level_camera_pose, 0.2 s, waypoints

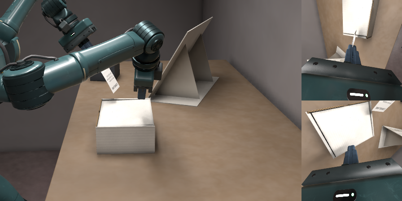R -24 348 1120, -9 84 54, 3 -54 84, 0. L -165 299 1317, 62 78 -10, -77 62 15, 0. Base. Camera 500, 0 31 95, 100 0 0
R494587530491584554503446584000 L459575579562578490423562515000 B500500500

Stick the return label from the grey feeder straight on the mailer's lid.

R498587530495585552476448582000 L463574566573569494432573507000
